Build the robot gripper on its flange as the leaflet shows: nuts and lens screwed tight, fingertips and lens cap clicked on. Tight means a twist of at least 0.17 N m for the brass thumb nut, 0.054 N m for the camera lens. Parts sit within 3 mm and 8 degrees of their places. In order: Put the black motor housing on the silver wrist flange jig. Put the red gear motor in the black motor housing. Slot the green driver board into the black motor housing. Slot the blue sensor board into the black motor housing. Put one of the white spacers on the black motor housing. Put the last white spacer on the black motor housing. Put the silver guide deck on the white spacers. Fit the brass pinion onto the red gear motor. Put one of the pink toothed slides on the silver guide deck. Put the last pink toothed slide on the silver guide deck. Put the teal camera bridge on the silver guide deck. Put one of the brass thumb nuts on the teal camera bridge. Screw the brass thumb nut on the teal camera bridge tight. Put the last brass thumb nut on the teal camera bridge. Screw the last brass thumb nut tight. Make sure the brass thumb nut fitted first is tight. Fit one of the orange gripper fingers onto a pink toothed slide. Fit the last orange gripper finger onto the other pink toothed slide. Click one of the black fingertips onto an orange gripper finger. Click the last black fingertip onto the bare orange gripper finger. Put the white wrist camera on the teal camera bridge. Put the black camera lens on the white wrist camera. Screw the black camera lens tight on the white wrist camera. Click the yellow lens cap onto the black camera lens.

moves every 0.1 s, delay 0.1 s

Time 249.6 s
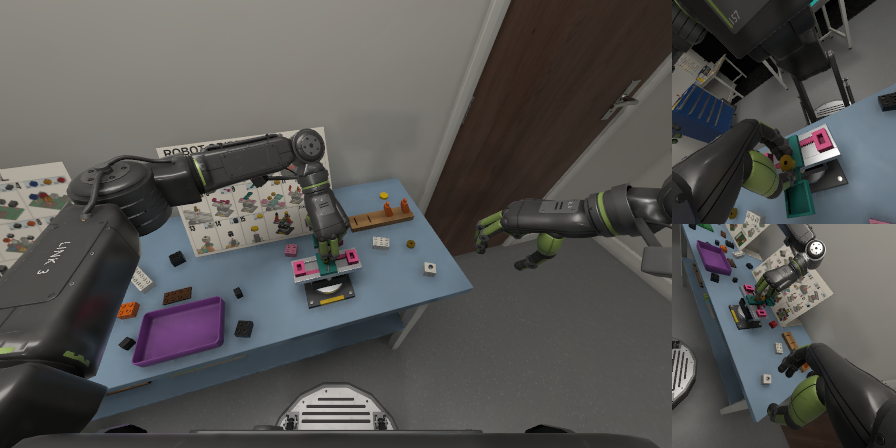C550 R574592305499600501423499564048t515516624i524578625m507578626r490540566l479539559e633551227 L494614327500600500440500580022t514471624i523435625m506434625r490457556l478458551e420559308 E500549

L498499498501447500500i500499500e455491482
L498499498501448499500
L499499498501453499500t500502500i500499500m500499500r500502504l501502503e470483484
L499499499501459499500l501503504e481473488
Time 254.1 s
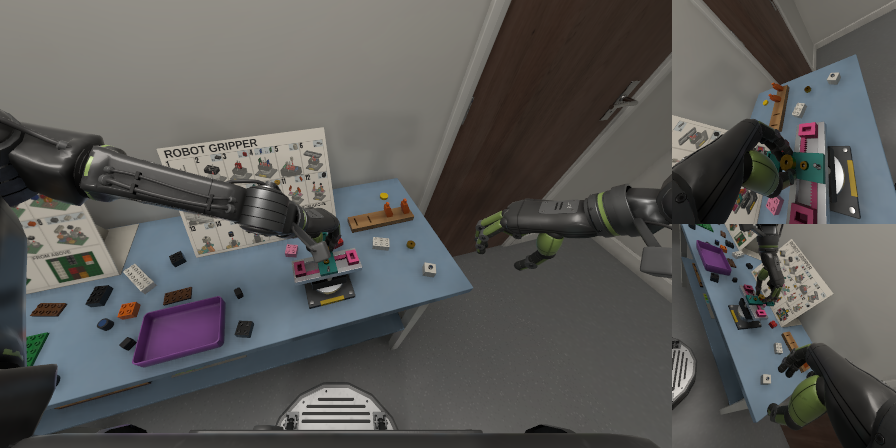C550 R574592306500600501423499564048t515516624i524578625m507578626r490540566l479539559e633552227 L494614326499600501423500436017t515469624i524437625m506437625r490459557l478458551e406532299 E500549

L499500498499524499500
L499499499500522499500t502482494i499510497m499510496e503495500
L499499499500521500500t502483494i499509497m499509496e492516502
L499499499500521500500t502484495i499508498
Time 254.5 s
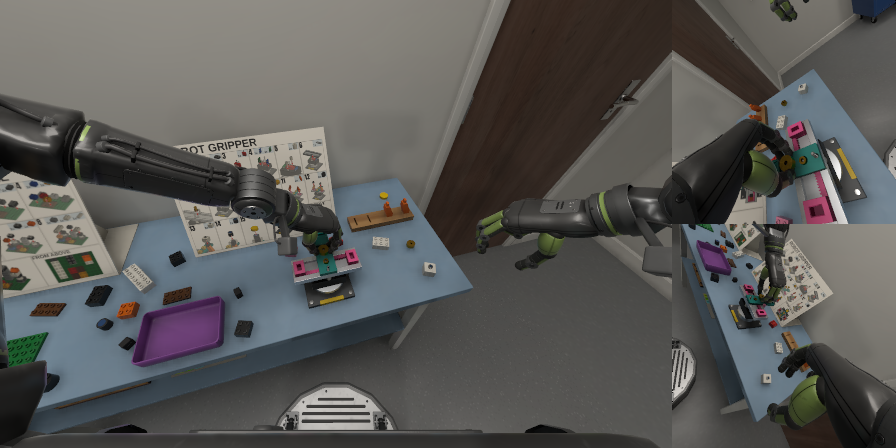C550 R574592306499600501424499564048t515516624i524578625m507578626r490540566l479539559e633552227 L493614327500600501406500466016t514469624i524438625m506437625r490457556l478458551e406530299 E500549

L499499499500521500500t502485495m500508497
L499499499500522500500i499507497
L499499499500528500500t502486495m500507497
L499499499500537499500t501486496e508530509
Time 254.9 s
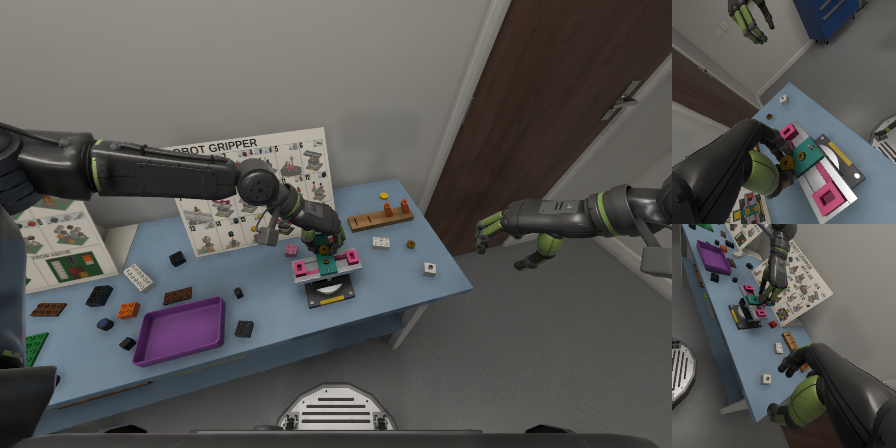C550 R574592305500600501423499564048t515516624i524578625m507578626r490540566l479539559e633552227 L494614327500600501400500493017t514469624i524438625m506437625r490457556l478458551e404539299 E500549

L499499499500544499500t502483495i498509498m500508497
L499499499500549500500t503476491i498512496m500511495
L499499499500552500500t503475491m500512495e541514519
L499499499500553500500i498512496
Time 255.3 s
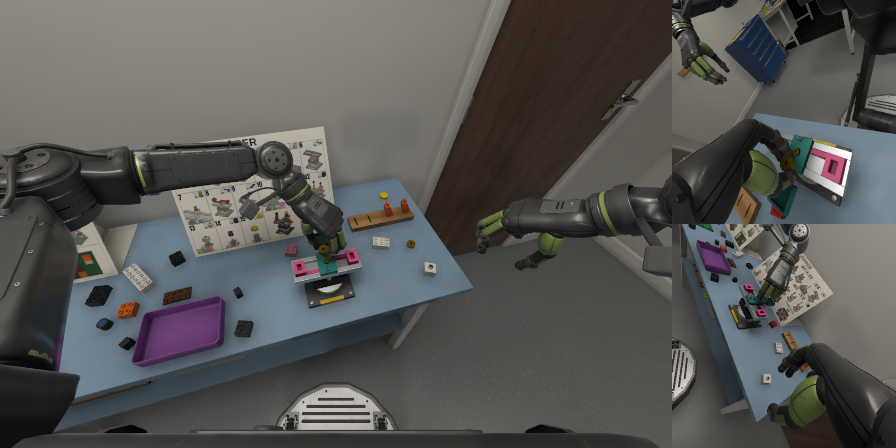C550 R574591305500600501423499564048t515516624i524578625m507578626r490540566l479539559e633552227 L494614327501600500420501560016t515469624i524439625m506437625r490457556l478458551e416552306 E500549

L499498499500554500500t502477492e551503516
L499498499500554500500t502478492i498510496m499510496
L499498500500551501500t502480494i498509497m499509497e548498508
L500498499501545501500t502482494i499508497m499508497
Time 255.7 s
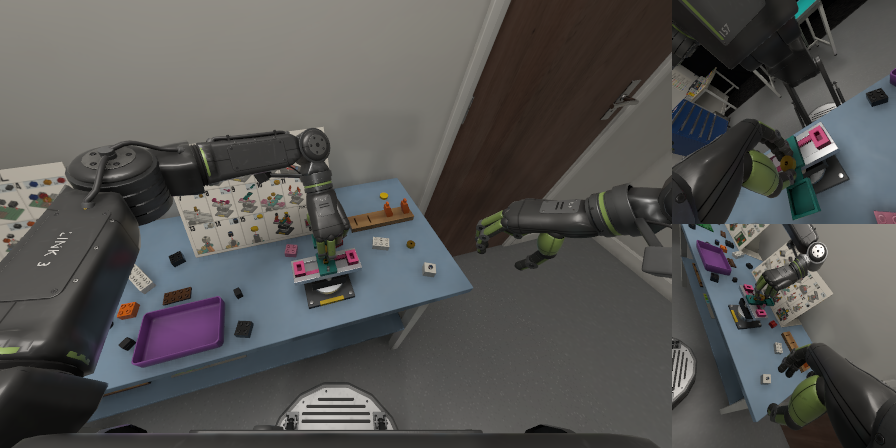C550 R574592305500600501423499564048t515516624i524578625m507578626r490540566l479539559e633552227 L494614326502600499487502599016t515469624i524439625m507438625r490457556l478458551e436554311 E500549

L500498499501534501500t501484495i499508498
L499498499501518501500t500485496i499507498m500506498
Lt499486496
Lt499488497i498507498m500505498
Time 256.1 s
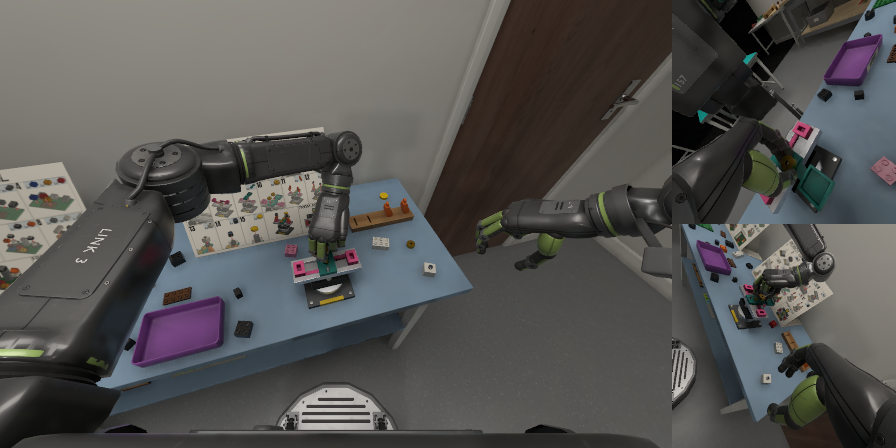C550 R574592305500600501423499564048t515516624i524578625m507578626r490540566l479539559e632552227 L494614326501600499528501596017t516470624i524438625m506438625r490457556l478458551e442553311 E500549

Lt499489497i499506498m500504498
L499499499500491500500t500493498i499503499m500503499e497499501
L498499499500471500500t500499500i500501500m500501500
L498499499501454500500t500502500i500498500m500498500e465501497
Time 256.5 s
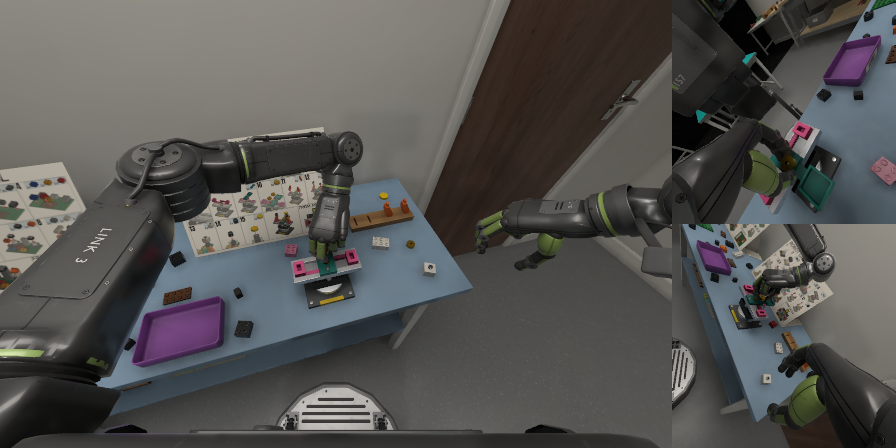C550 R574592305499600501423499564048t515516624i524578625m507578626r490540566l479539559e632552227 L494614327500600499517501598018t515470624i524438625m507437626r490457556l478458551e439553311 E500549

L498499499501448500500t501504500i500496500m500497500
L498499499500447500500t501505500i500493500m500494500r500501501l500501501e453499491
L498500499500446500500t500504500i500494500r500503503l500500503
L499499499501446500500t500502500i500497500r500502506l501502505e453491483
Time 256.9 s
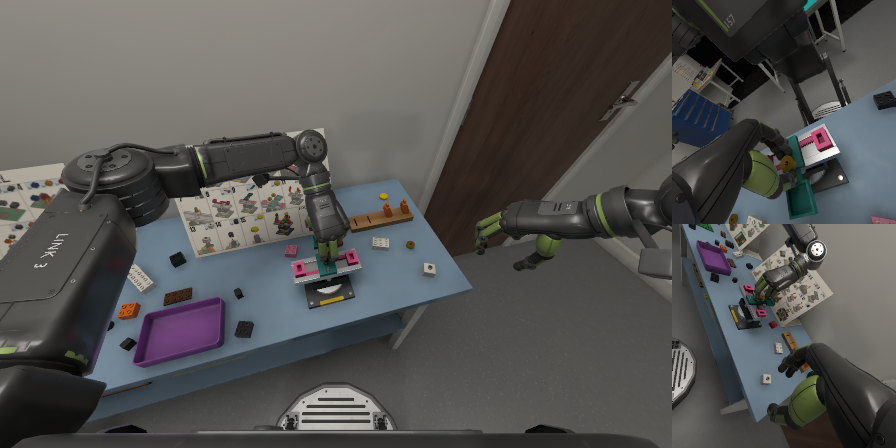C550 R574592305500600501423499564048t515516624i524578625m507578626r490540566l479539559e633552227 L494614327500600500452500588025t515474625i524434625m507434626r490458556l478458551e424554309 E500549

L499498498501446499500m500500499l500501503
L499499498501449499500t500499500l501502504e465482482
L499499498501456499500r500500502l501501504
L499499499501461500500r500500502l501501503e492464490
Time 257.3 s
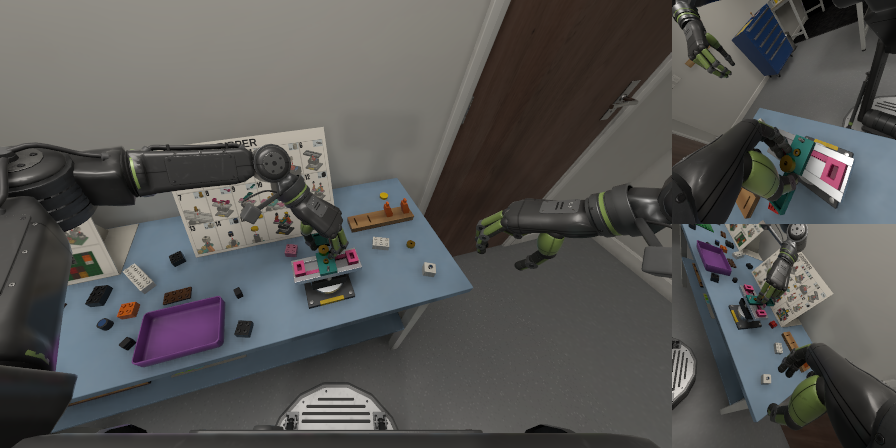C550 R574592306500600501423499564048t515516624i524578625m507578626r490540566l479539559e633552227 L494614327500600500402500520029t515475625i524431625m507431625r490460562l478461557e405545301 E500549

L499499499500467500500r500500502e503457493
L500498499500475499500r500500502l500500501
L499499499501480499500r500500502
L498500499500482500500
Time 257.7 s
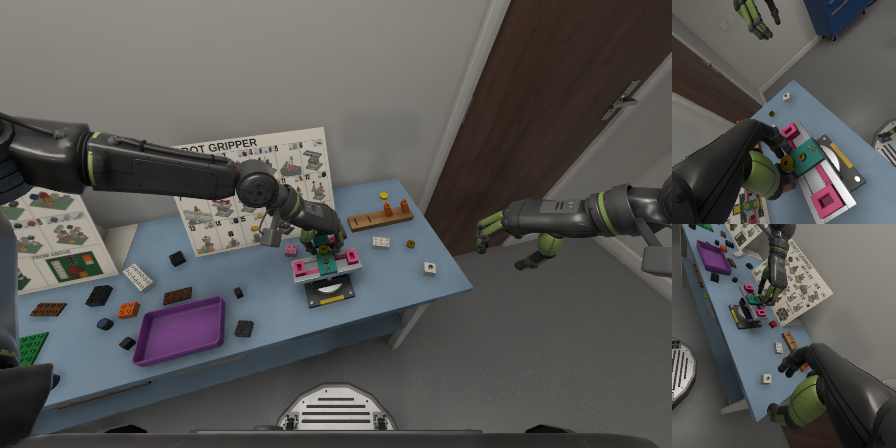C550 R574592306499600501423499564048t515516624i524578625m507578626r490540566l479539559e633552228 L494614327501600501403501476029t515475625i524431625m507432625r490460565l479461559e408528299 E500549

L498499498500482500500e516474498
L499499498500483500500
L500499498500479500500e489520502
L499499499500469501500
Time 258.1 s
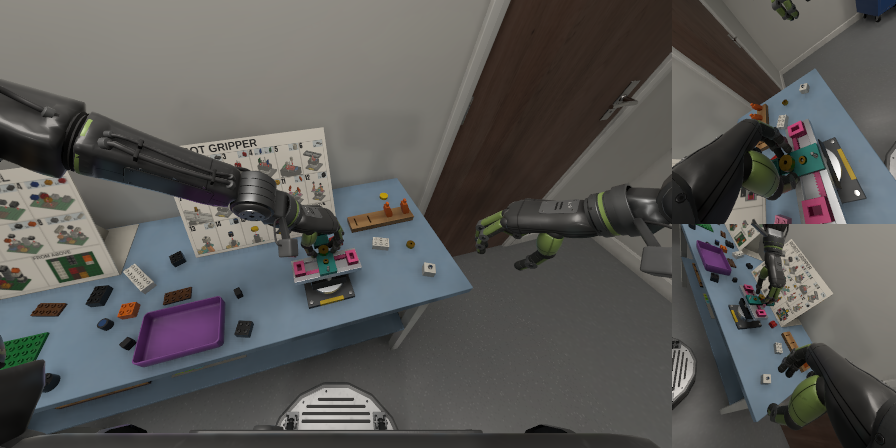C550 R574592306499600501423499564048t515516624i524578625m507578626r490540566l479539559e633552228 L493614326500600500413500451029t515475625i524431625m507432625r490460566l479461560e409526298 E500549

L498498501501462500500
L500497501501455500500
L501499500501450500500
L501499499501448500500e542506519
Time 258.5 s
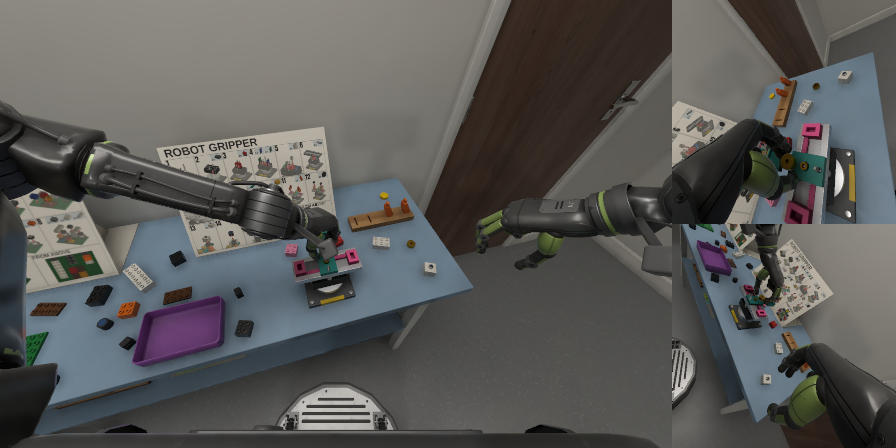C550 R574591306500600501423499564048t515516624i524578625m507578626r490540566l479539559e633552228 L494613326500600500456500410029t515475625i524431625m507432625r490460566l479461560e414535303 E500549

L500499499501446500500
L500499499500446501500e551506516
L499500498499447501500
L499499499500451501500
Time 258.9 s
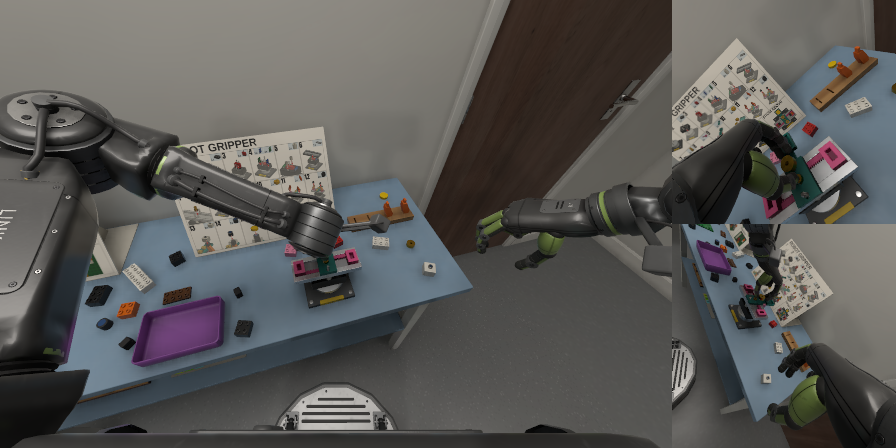C550 R574592306500600501423499564048t515516624i524578625m507578626r490540566l479539559e633552228 L494614327500600501533500406029t515475625i524431625m507432625r490460566l479461560e432539310 E500549

L499500498500459501500e533511505
L500499498499473501500
L500499498
L499499498500498501500
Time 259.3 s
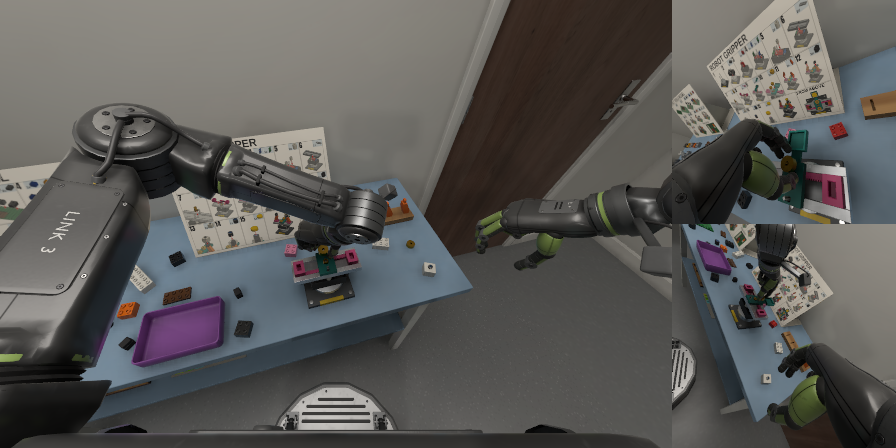C550 R574592305500600501423499564048t515516624i524578625m507578626r490540566l479539559e632552228 L494613326499600500575500434029t515475625i524431625m507432625r490460566l479461560e441541311 E500549

hold
L499499499500500500500t500497500i500503500m500501501
L499500500t500494500i500505500m500504501
Li500506500m500505500
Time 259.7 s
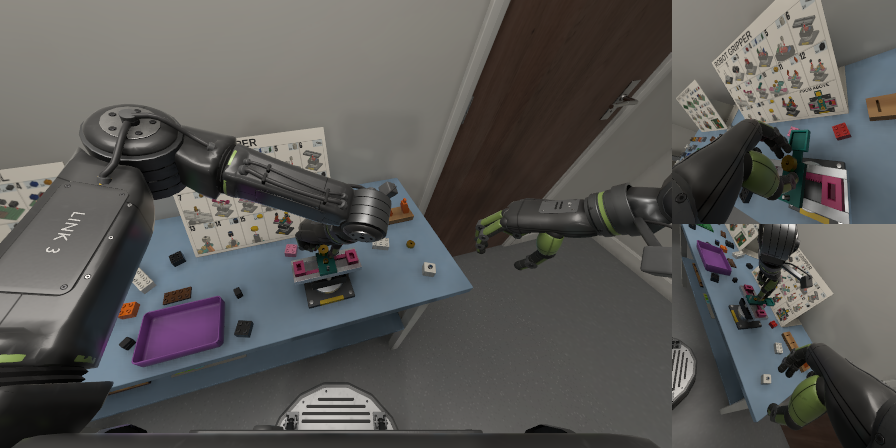C550 R574592306500600501423499564048t515516624i524578625m507578626r490540566l479539559e633552228 L494613326499600500576501434027t515474625i524432626m507432625r490460566l479461560e441542311 E500549

Lt500496500i500505500m500506500
Lt500495498i499502499m500502498
Lt501487496i499505498m499505497r500499498l500500498
Lt502479493i498508497m499508496r500500497l501500497
L498499499500516500500t502478492i499509497m499509496
